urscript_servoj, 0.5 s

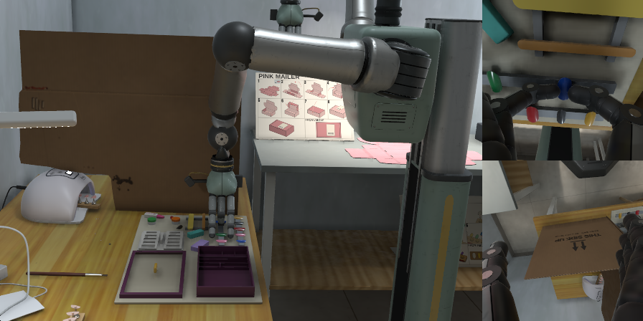R joints 10 135 42 138 -72 65 75, 279 -251 433, 0 0 -100, 0 100 0, 126, tips 0 -75 145, 23 74 147, 0 74 147, -23 74 147. L joints 100 11 -126 105 -57 2 -85, 451 58 15, 0 3 -100, 7 -100 -3, 8, tips 0 15 129, 23 -96 135, 0 -10 130, -23 -92 137. Torso joints 679. Base. Camera 385 1426 565, 1 -96 -27, -100 -2 3
servoj([0.1694, 2.3618, 0.7412, 2.4123, -1.2580, 1.1398, 1.3041]) # right
rq_move(0) # right
set_thumb([0.000, -0.075, 0.145]) # right
set_index([0.023, 0.074, 0.147]) # right
set_middle([0.000, 0.074, 0.147]) # right
set_ring([-0.023, 0.074, 0.147]) # right
servoj([1.7526, 0.1939, -2.2019, 1.8269, -0.9862, 0.0344, -1.4883]) # left
rq_move(240) # left
set_thumb([0.000, 0.015, 0.129]) # left
set_index([0.023, -0.096, 0.135]) # left
set_middle([0.000, -0.010, 0.130]) # left
set_ring([-0.023, -0.092, 0.137]) # left
set_torso([0.679])
set_base([0.000, 0.000, 0.0000])

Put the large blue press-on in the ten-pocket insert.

servoj([0.1699, 2.3632, 0.7413, 2.4104, -1.2588, 1.1413, 1.3024]) # right
servoj([1.8150, 0.2410, -2.2229, 1.8417, -0.9814, 0.0834, -1.5240]) # left
rq_move(255) # left
set_thumb([0.000, 0.013, 0.128]) # left
set_index([0.023, -0.091, 0.139]) # left
set_middle([0.000, -0.008, 0.129]) # left
set_base([0.000, 0.000, -0.0003])
